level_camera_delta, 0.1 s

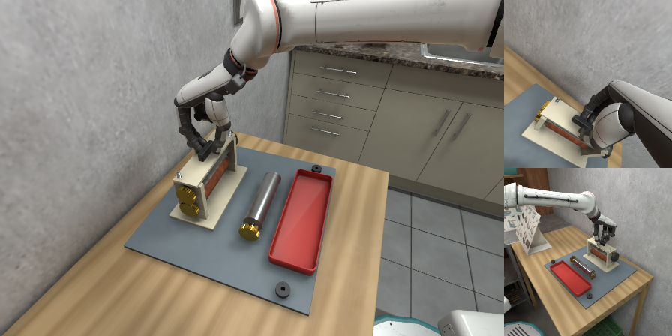R -103 365 488, 0 100 0, -94 0 35, 19, tips 22 45 177, 34 85 179, 9 85 179, -14 57 94, -31 56 85. Base. Camera 532, 0 67 74, 100 0 0

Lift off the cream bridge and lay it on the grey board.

R500500500500500500491t500505500i500498499m500493499r500500500l500500500 B500500500
